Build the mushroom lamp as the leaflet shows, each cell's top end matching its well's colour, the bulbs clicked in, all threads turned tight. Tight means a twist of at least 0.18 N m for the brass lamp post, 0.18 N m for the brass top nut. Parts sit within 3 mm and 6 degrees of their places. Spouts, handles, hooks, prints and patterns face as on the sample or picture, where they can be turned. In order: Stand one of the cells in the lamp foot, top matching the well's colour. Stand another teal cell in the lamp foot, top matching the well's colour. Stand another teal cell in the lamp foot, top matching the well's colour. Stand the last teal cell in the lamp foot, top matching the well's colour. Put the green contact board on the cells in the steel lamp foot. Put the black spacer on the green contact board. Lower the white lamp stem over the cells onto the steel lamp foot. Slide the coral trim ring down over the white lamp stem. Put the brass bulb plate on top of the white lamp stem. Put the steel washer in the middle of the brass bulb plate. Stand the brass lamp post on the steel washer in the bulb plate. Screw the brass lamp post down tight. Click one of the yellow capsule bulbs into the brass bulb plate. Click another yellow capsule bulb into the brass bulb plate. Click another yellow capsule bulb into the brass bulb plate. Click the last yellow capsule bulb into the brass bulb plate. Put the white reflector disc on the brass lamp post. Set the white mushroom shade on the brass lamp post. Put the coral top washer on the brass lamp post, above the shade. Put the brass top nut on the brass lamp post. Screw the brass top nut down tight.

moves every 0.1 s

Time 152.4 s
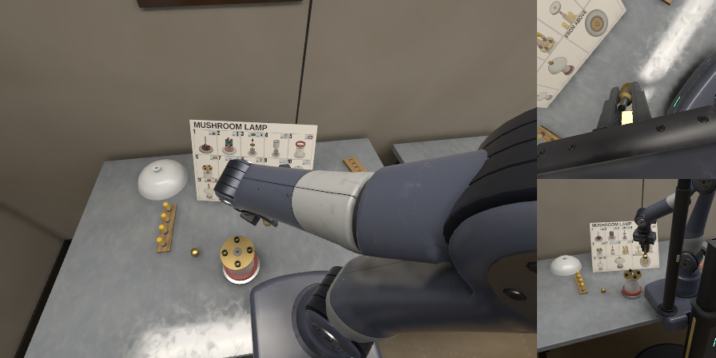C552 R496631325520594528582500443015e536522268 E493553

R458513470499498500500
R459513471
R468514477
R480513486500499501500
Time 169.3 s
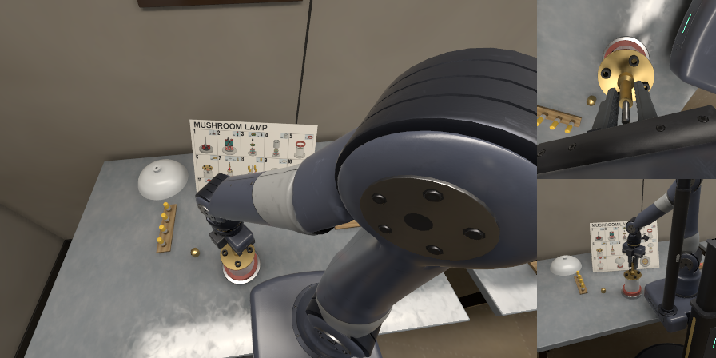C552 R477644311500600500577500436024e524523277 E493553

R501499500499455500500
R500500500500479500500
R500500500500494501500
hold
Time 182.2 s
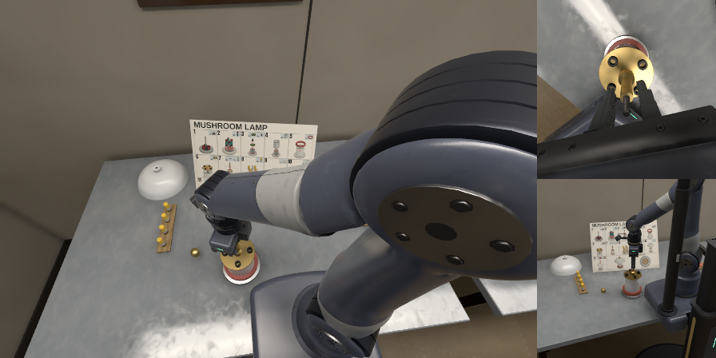C552 R477641311500600500527500596030e526523276 E493553

R500472500
R497471501
R492473502500499500500
R480483505499497500500
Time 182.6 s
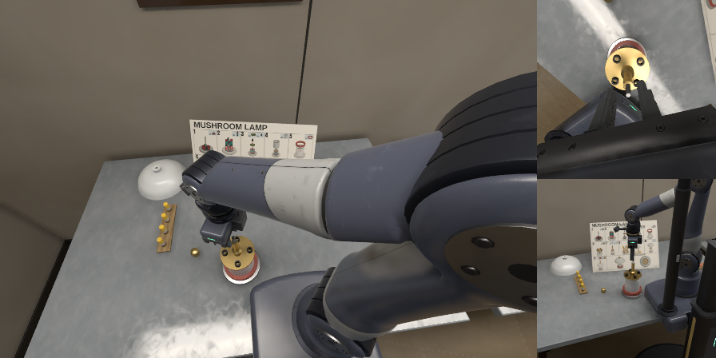C552 R474629312500600500526500597030e532522271 E493553

R464496510499494500500
R452505513500492500500
R450511513500491500500
R452515512500491500500
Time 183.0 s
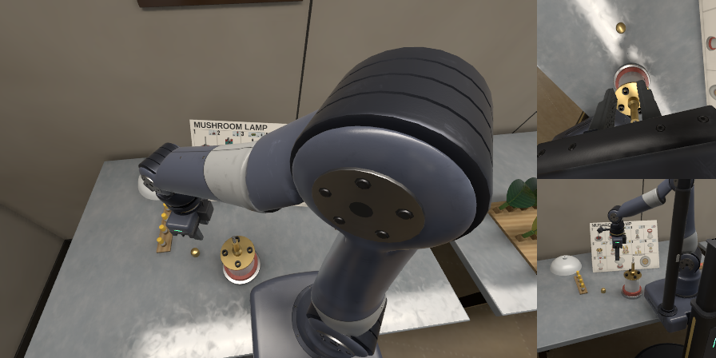C552 R455632317500600500514500599030e517524280 E493553

R453519512500492501500
R456523512500493501500
R457527511500493501500
R460530511500493501500
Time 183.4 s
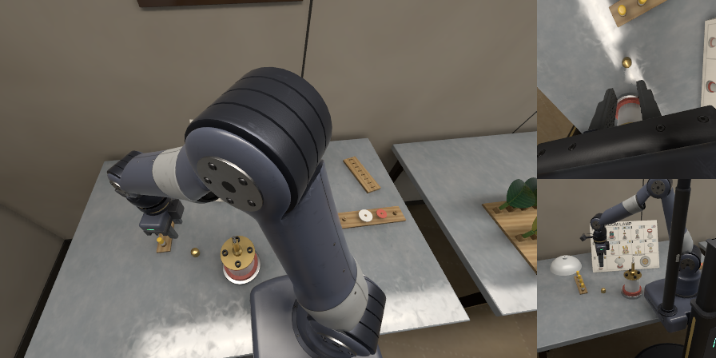C552 R435643322500600499503501600030e497532289 E493553

R462532510500493501500
R462534510500493501500
R463535510501493501500
R467533509501494501500
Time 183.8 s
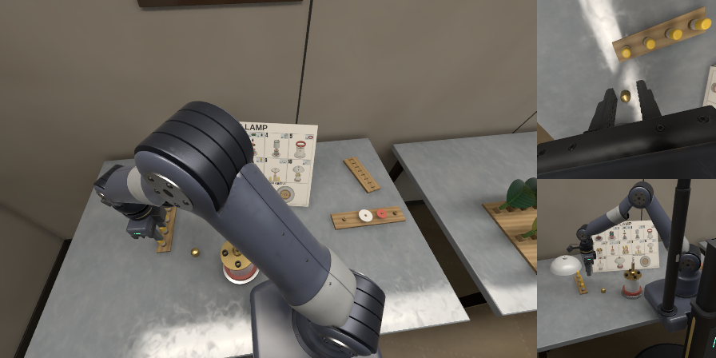C552 R419658326500600500493500600030e480544296 E493553

R473528507500496500500
R483518504500497500500
R493507502
hold
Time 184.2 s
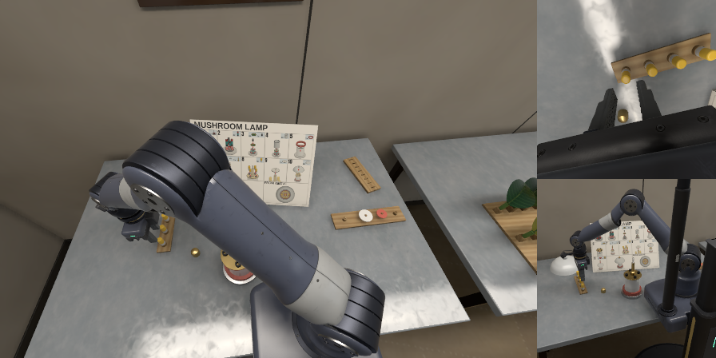C552 R412664328501600500489500599030e472553299 E493553

R502499500500500501500
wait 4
R501499499
hold
hold
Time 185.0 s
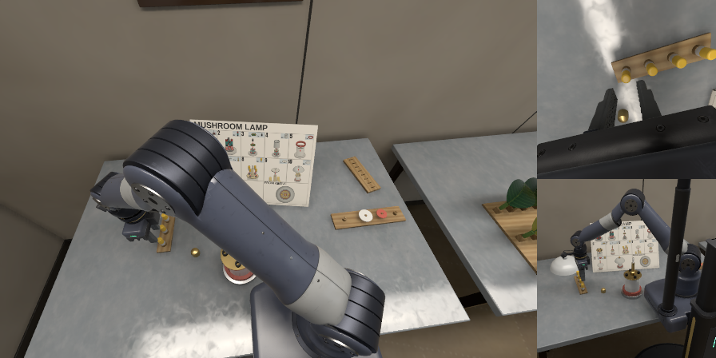C552 R413664328500600500489500599030e472552299 E493553

hold
R500508499
R499517499
R499523500
R500523500
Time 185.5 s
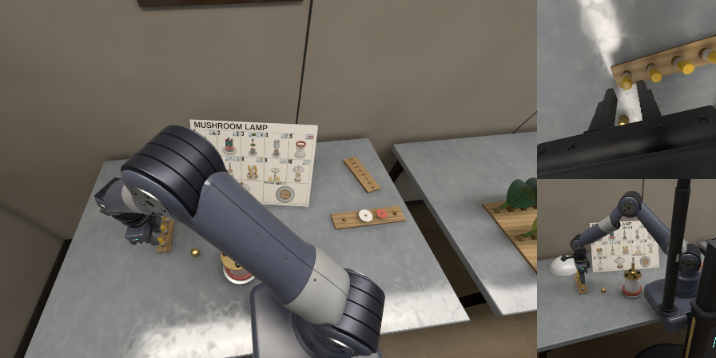C552 R412671328500600500489500599030e470556300 E493553

R501520500
R501513499
R501506500
hold
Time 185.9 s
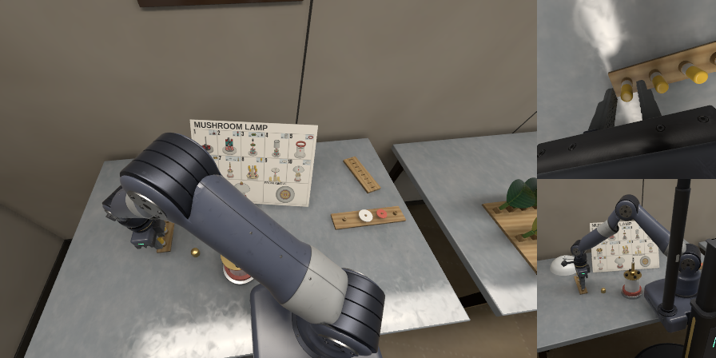C552 R412677328500600500489500599030e467559301 E493553

hold
R501499499
hold
hold
R501499500500500500470
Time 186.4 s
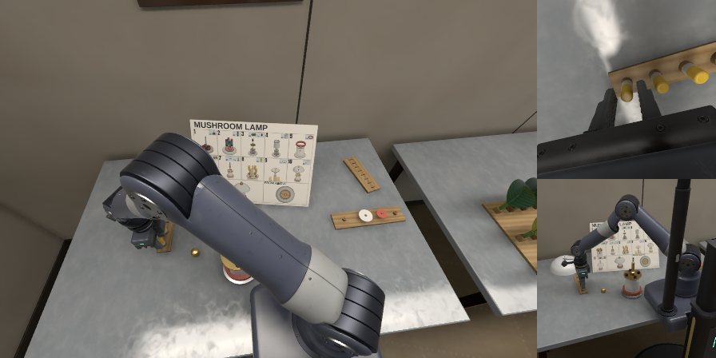C552 R412677328500600500489500599030e467559301 E493553

hold
hold
hold
hold
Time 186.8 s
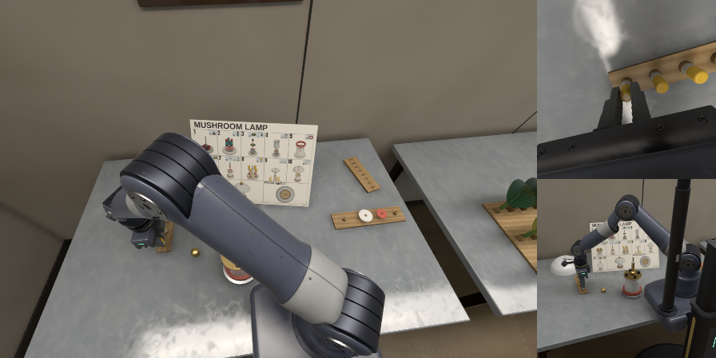C552 R412677328500600500489500599014e467559301 E493553

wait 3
R501495500
R501487500
R507479498
R516472495
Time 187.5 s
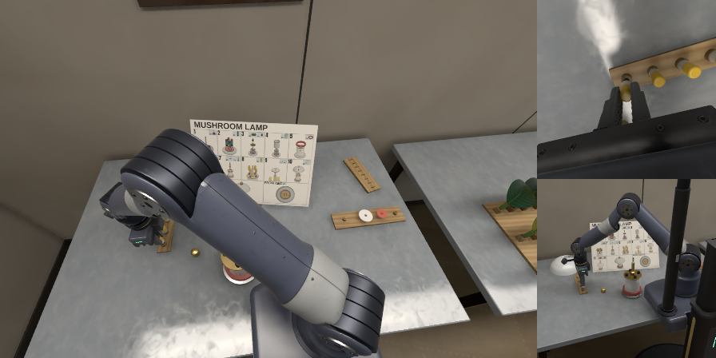C552 R413672327500600500489500599014e470556300 E493553

R526467492
R533464489
R538464488
R540465488
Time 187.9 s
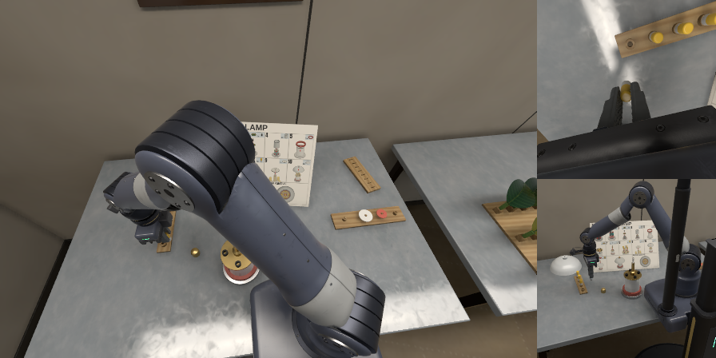C552 R426657323499600500489500599014e483542295 E493553

R542469487
R544472486
R547477486
R549482486
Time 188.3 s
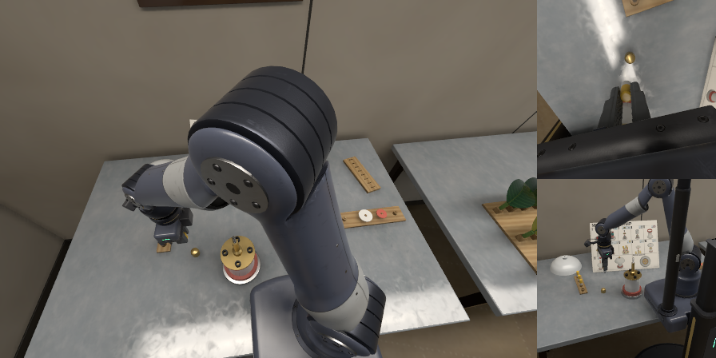C552 R444645318499600500489500599014e501530288 E493553

R550488485
R550494485
R543500487
R530505491
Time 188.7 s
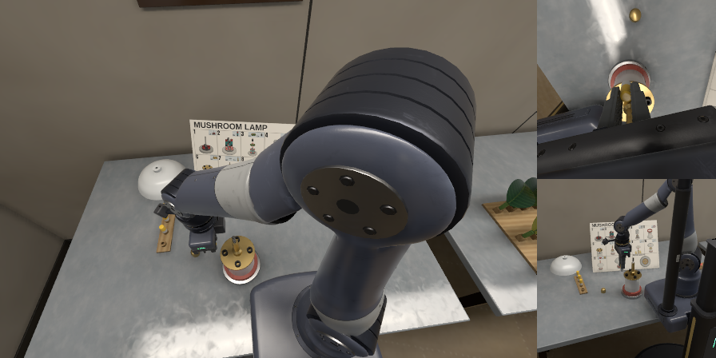C552 R464642311499600500489500599014e517524280 E493553

R517506495
R507503498
hold
hold
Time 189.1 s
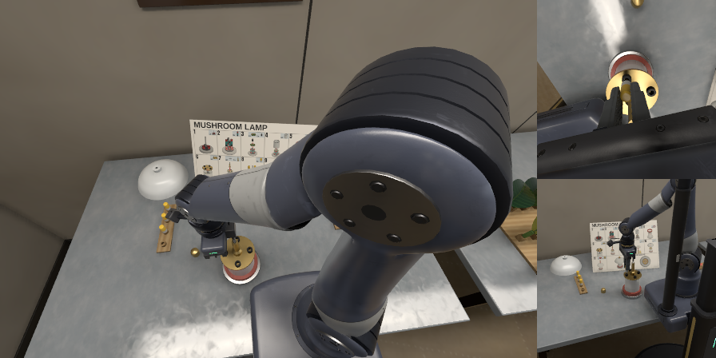C552 R469644310500600500489500599014e519524279 E493553

R501500500
hold
R501503500
R500506500
R500507500
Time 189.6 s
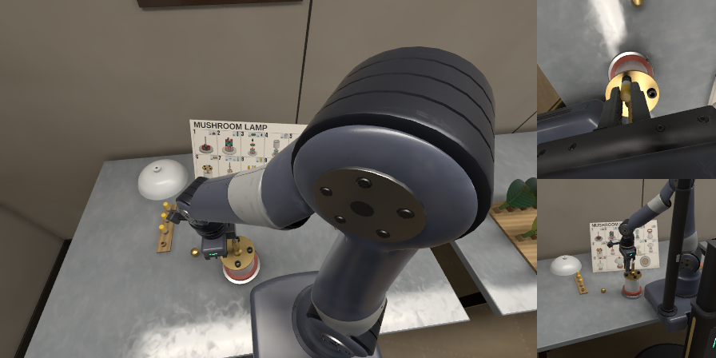C552 R469646310500600500489500599014e517524280 E493553

R500505500
R501503500
hold
hold
hold
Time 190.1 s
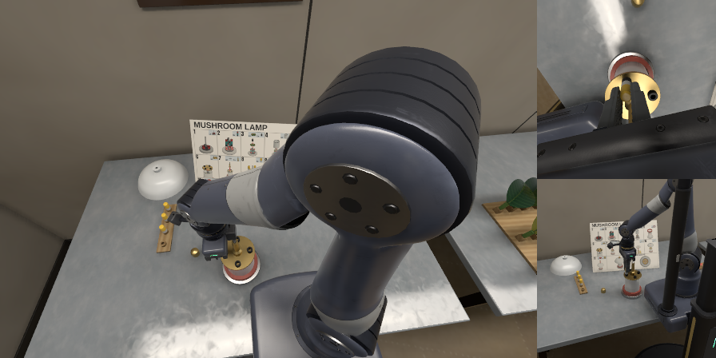C552 R469647310500600500489500599014e516525281 E493553

R501503500
R501506500
R501508500
R500510500
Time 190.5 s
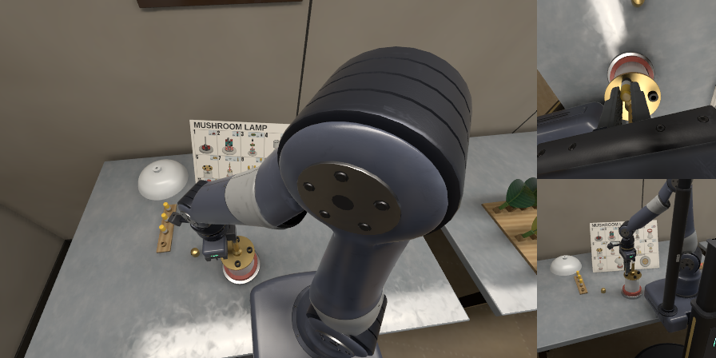C552 R468648310500600500489500599014e515525281 E493553

R500514500
R501517500
hold
R501514500
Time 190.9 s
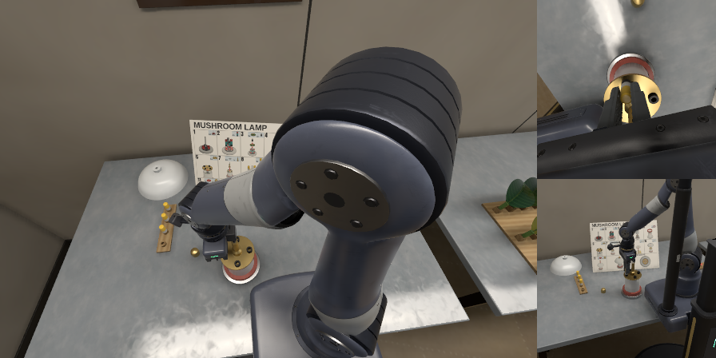C552 R468650310500600500489500599014e514525282 E493553

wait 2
R501509500
R501504499
R501501499500500500500
R501497500
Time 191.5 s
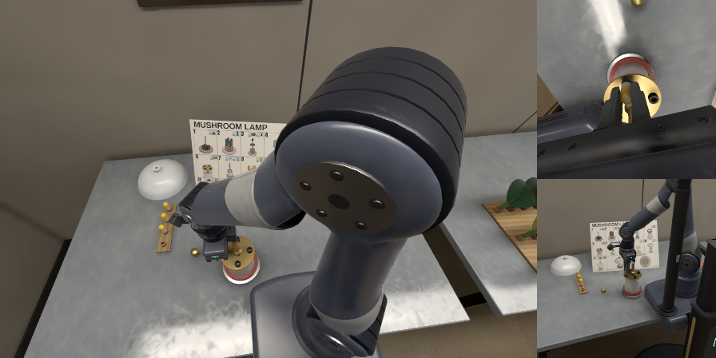C552 R469649310500600500489500599014e515525281 E493553

hold
hold
R501496500500500500516
hold
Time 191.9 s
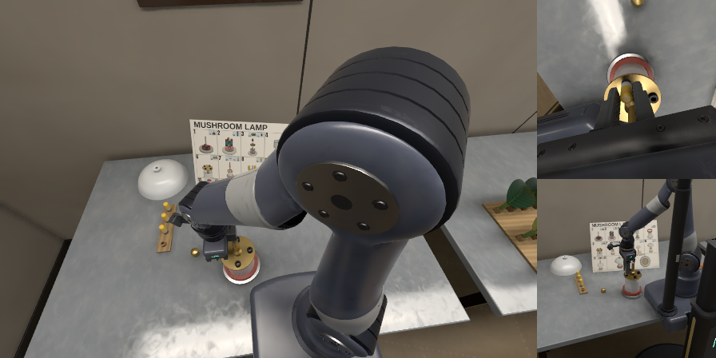C552 R469649310500600500489500599025e515525281 E493553

hold
hold
R501499500
R501491500
R498482501500499500500
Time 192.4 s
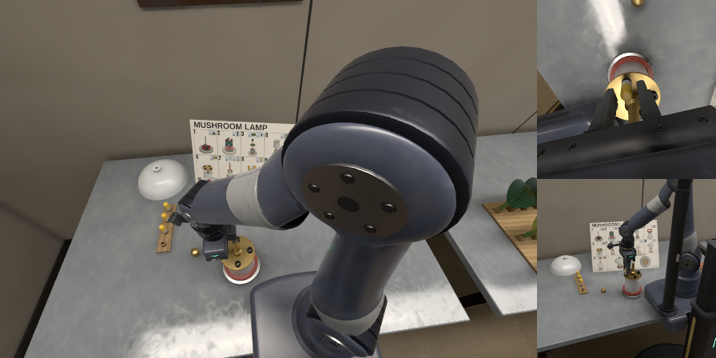C552 R469647310500600500489500599030e517524280 E493553

R486480508500494500500
R472484516500489500500
R461491521500485500500
R456496524500483500500
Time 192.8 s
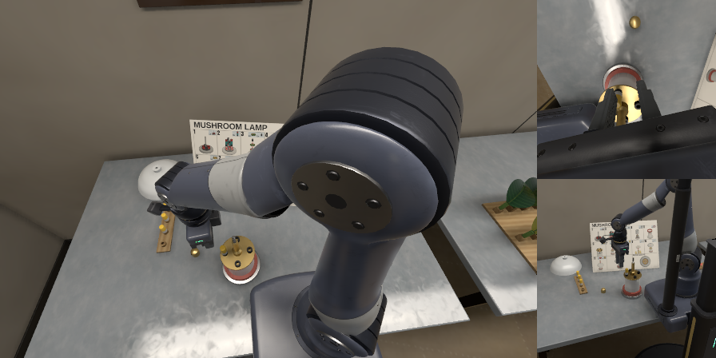C552 R458640316500600500475500597030e512526283 E493553

R455502524500482500500
R455506523500481500500
R457511522500482501500
R458516521500482501500
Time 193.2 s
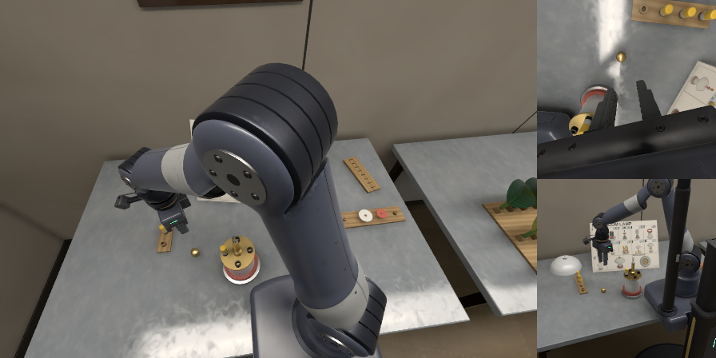C552 R438643326500600500449500586030e497533292 E493553

R459522521500482501500
R460526519500482500500
R463529517500482501500
R465532516500482501500
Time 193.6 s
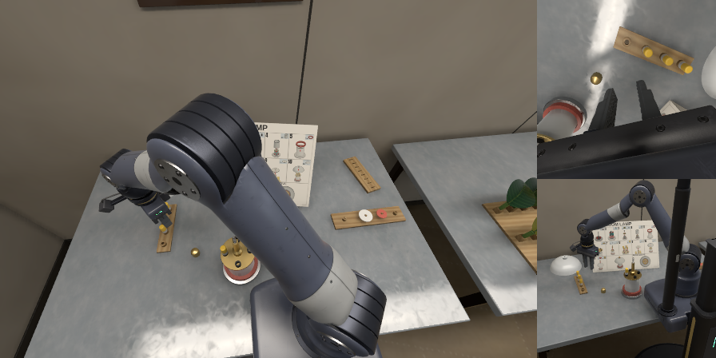C552 R421654334500600499428501569030e481545300 E493553

R470530513501485501500
R478524509501489501500
R489512504500494501500
R497504502
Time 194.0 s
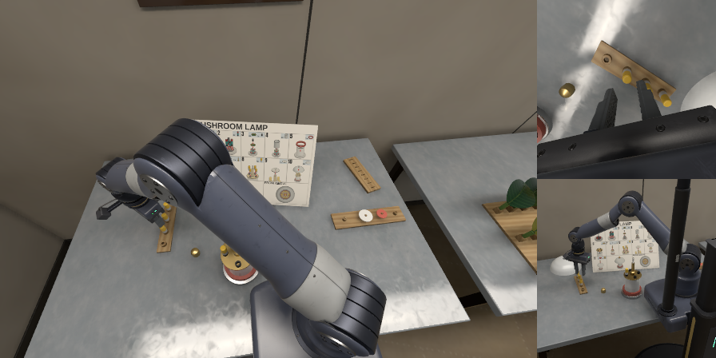C552 R411664339500600500417500556030e471556305 E493553

R501499500
hold
hold
hold
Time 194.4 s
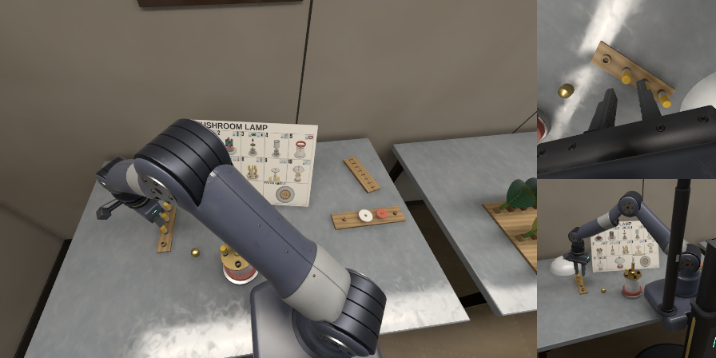C552 R411664339500600500417500556030e471556305 E493553

R501508500
R500517500
R500523499
R501524499
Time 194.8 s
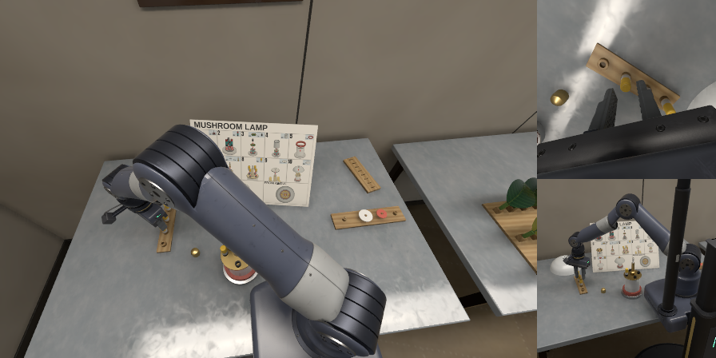C552 R411672339500600500417500556030e469559306 E493553

R501520499
R501513500
R501506500
hold
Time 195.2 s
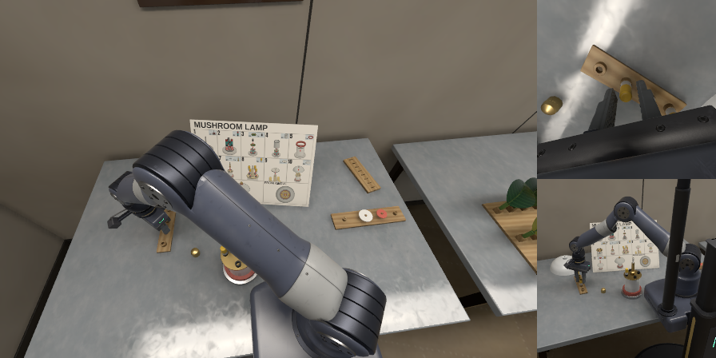C552 R411677339500600500417500556030e467563307 E493553

hold
R501499499501499500470
hold
R501499499500500500500
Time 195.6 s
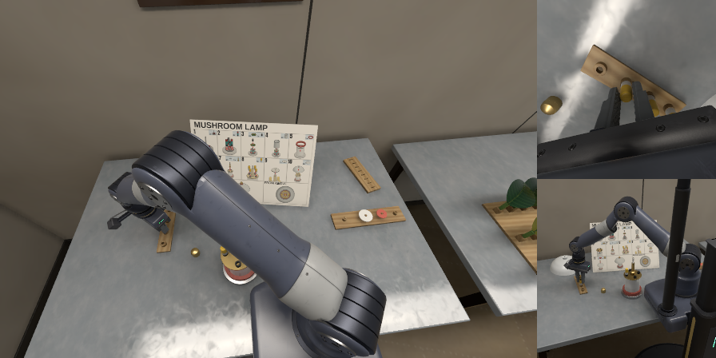C552 R411677339500600500417500555016e467563307 E493553

R501499500
hold
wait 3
R501498500
R501492500
